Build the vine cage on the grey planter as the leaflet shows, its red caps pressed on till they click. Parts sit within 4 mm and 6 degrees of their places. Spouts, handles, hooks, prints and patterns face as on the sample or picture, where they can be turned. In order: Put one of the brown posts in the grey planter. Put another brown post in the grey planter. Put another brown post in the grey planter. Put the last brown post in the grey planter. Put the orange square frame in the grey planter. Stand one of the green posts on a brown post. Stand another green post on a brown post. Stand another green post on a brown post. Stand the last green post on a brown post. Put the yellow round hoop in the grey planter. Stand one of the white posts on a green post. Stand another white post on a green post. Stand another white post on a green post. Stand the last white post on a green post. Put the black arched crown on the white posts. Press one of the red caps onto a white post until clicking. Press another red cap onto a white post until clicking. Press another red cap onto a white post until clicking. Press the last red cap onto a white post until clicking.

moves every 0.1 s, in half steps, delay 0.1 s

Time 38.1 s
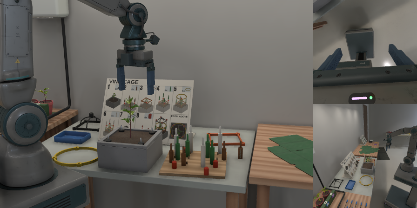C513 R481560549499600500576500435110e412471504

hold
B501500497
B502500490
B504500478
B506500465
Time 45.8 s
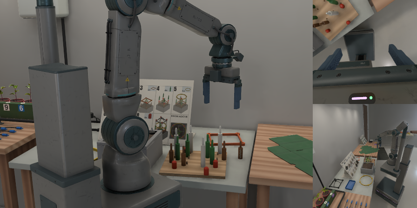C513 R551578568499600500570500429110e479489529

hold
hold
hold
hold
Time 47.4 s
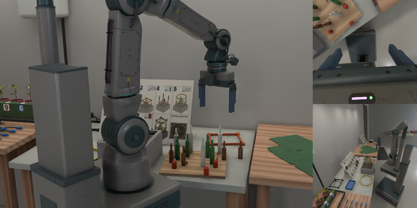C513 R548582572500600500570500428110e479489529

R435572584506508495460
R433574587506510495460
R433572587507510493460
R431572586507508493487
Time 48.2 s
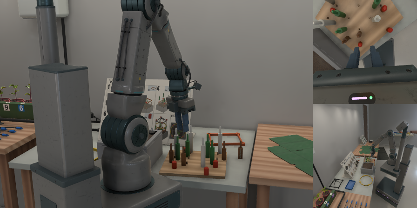C513 R520613609509599506561499421025e488492546

R445564569505506496500
R461550551
R477534530503502499500
R491516513
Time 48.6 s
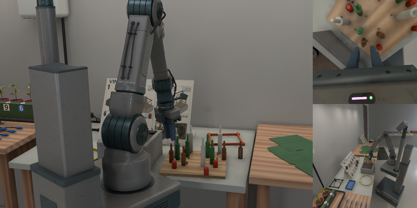C513 R510625621512599508558500418025e491497562

hold
R500500500500500500500
hold
R501502498
R504510498
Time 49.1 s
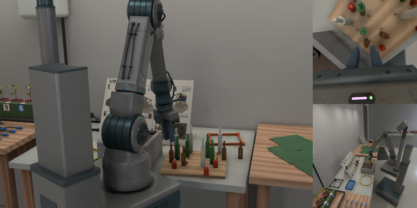C513 R510626622512599509557500418025e490498565

R504522498
R504534498
R503536499
R503532499
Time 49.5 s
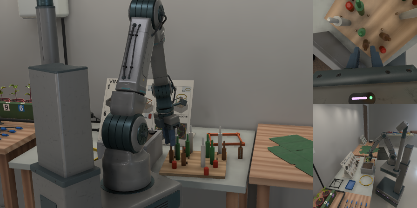C513 R510631622512599509557500418025e491500568

R500526500
R500518500
R500510500
hold
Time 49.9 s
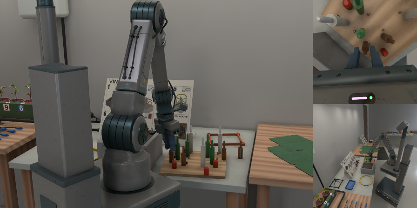C513 R510636622512599509557500418025e492503572

hold
hold
R500500500500500500476
hold
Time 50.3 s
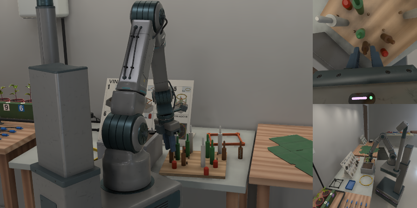C513 R511636622512599509557500418025e492503573

hold
hold
hold
hold
R500484500
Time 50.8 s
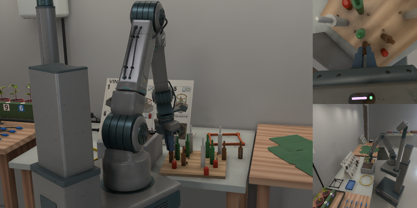C513 R511636622512599509557500418007e492503573

R500464500
R496430495
R487404487500502500500
R470390470
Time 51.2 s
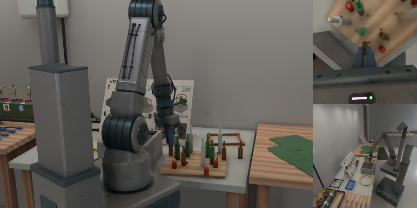C513 R510627621512599509557500418007e491500567

R450392456500502500500
R430404447500504500500
R412416445
R396432453497504501500
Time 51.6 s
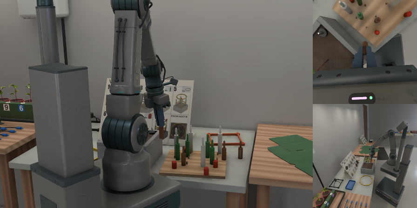C513 R501608614513599509556500417007e480491545

R384444467497504501500
R374458489499504502500
R371468509499504502500
R373482534499504502500
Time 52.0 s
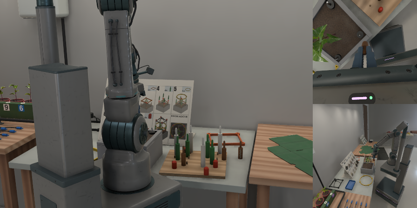C513 R475595608513599508553500415007e471489530

R380496556499504502500
R395510569
R414520572502502501500
R444526557
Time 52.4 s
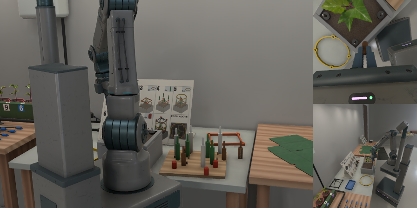C513 R455594617513599507551499414007e472490542

R472526534
R491516513
hold
hold
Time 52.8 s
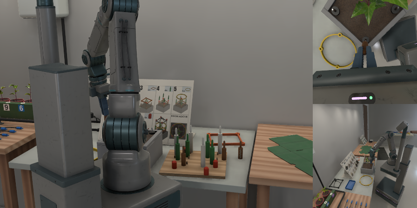C513 R447599625513599508551500414007e472493554

R500500500
hold
hold
R503510499
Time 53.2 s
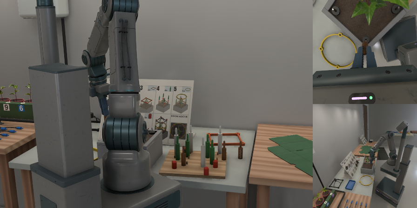C513 R447599625513599508551500414007e472493555

R504524498
R504536498
R502540497
R501540498
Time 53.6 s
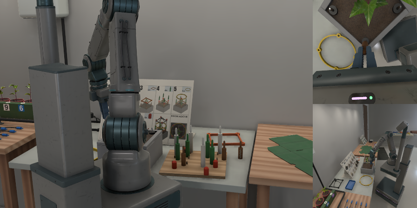C513 R448604625513599508551500414007e473494557

R501540498
R501536498
R500534500
R502530501
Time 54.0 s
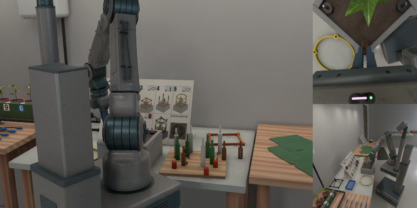C513 R448610625513599508551500414007e472495561

R502526501
R501518498
R501506498
R501502498
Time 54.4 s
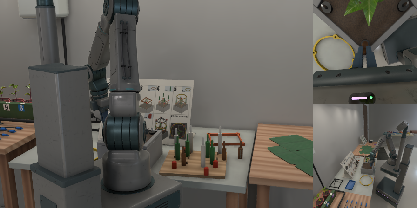C513 R448612625514599508551500414007e472496563

hold
hold
hold
hold
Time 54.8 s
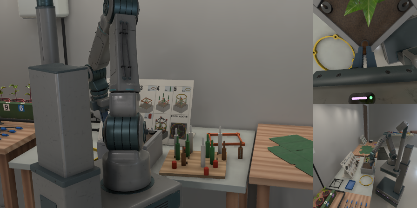C513 R448612625513599508551500414007e472496562

R500502500499500502517
hold
R500500500
hold
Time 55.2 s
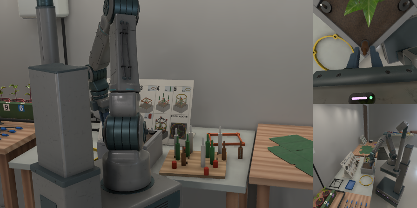C513 R448613625513599508551500414024e472496563

R501492498
R500480500
R501462498
R502440497501502498500
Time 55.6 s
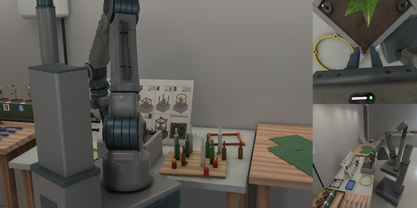C513 R448610625513599508551500414024e473496561

R516430484502504497500
R542440456502508494500
R573460431503512492500
R595480425504514491500
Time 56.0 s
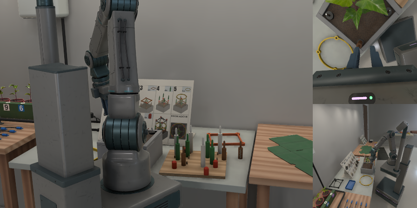C513 R453598619516598508548500412024e472492549

R609498432505516489500
R618512448505516486500
R624520461505516486500
R626528475505516486500
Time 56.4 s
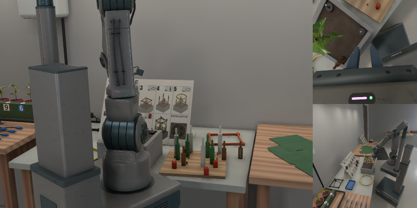C513 R475598606524596510538500407024e471489531

R626536489505518486500
R624544507505518486500
R621550522505516486500
R616558533503516485500
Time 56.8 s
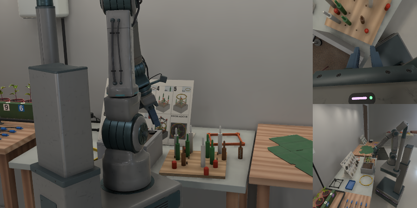C513 R497604604533594510528500404024e474489534

R602566538503516488500
R581574541502512489500
R558572535503508492500
R530558523
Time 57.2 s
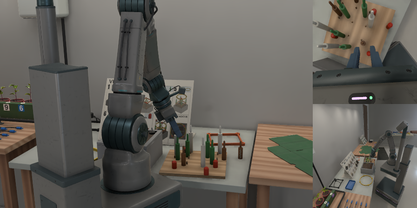C513 R520619611542591507517499401024e484493553

R511538512
R501518503
hold
hold
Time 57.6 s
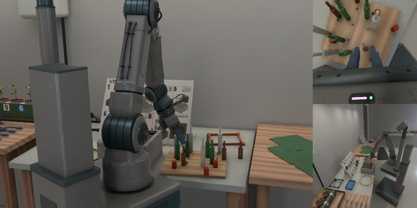C513 R522625613543590507516500401024e488497564

hold
hold
hold
hold
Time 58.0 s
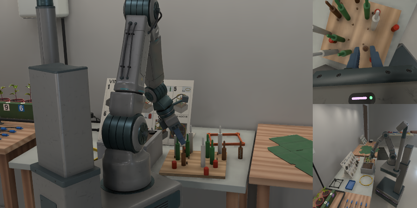C513 R522625613543590507516500401024e488497564

hold
hold
hold
hold
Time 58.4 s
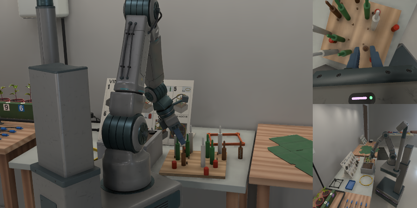C513 R522625613543590507516500401024e488497564

hold
R500512500
R502524501
R502534501
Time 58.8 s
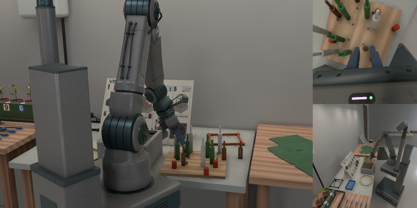C513 R522627613543590507516500401024e488498564

R501536503
R500534500
R500528500
R498518499
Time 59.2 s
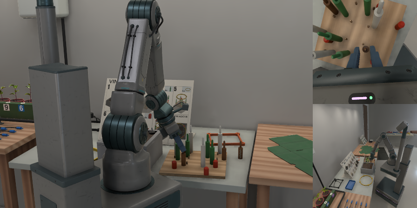C513 R522634613543590507516500401024e489501571

hold
R500502500
hold
R500500500500500500476
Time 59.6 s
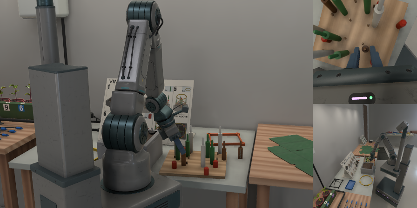C513 R522635613543590507516500401024e489503573

R500500500
hold
hold
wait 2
R500480500
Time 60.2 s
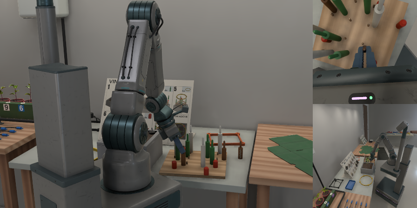C513 R522636613543590507516500401006e489503573

R500456500
R501430498
R501414498
R500394500
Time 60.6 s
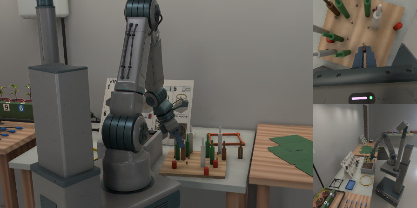C513 R522628613543590507516500401006e488499566

R500382500500502500500
R499380509500506500500
R499388523497510501500
R492402555497512501500
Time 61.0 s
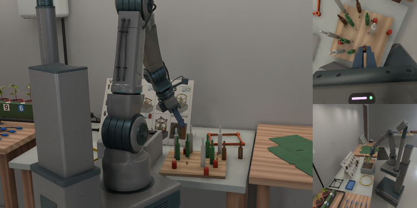C513 R522608613543590507515501401006e482492548

R483420585500514500500
R467442606500514500500
R455458612500514500500
R440474609500514500500
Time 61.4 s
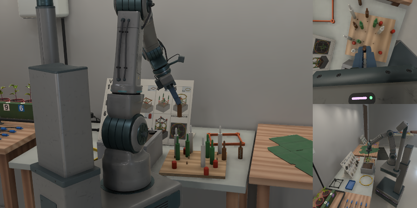C513 R519588629543590502505500400006e482493551

R426486602501514498500e507538589
R409498591501514498500
R399506577502516501500
R387514559502514501500
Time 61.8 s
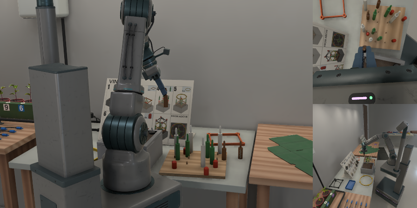C513 R507584648543590498496499400006e484500569

R381520542500514500500
R377528525500514500500
R376534512500514500500
R383538498500512500500
